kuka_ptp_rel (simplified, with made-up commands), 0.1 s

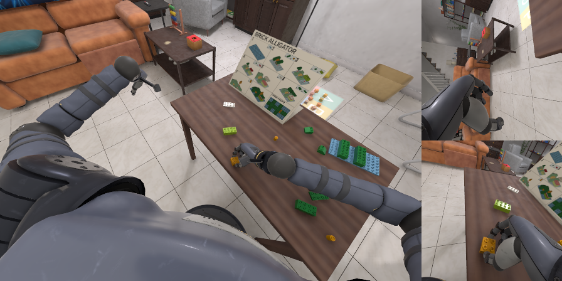R joints 56 38 -91 124 28 -55 77, 389 17 22, -15 31 -94, 90 45 0, 13, tips 14 27 124, 20 66 125, 6 44 71, -10 40 63, -21 39 57. L joints 20 67 -15 104 25 -81 17, 513 560 142, -10 56 -82, -98 -18 0, 34, tips 15 -13 124, 15 -80 125, 6 -44 74, -10 -40 66, -21 -39 59. Torso joints 615. Base. Camera 115 26 573, 50 20 -84, 37 -93 0

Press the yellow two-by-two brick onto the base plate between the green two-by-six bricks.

R: PTP_REL {A1 -3.60, A2 -0.12, A3 3.98, A4 0.08, A5 0.37, A6 -1.50, A7 -3.21}
R: GRIP(0.0)
R: SET_thumb({thumb_x 1.0, thumb_y 0.3, thumb_z -0.7})
R: SET_little({little_x -0.2, little_y 0.1, little_z -1.1})
L: PTP_REL {A1 0.02, A2 0.04, A3 0.03, A4 0.07, A5 0.04, A6 -0.07, A7 0.00}
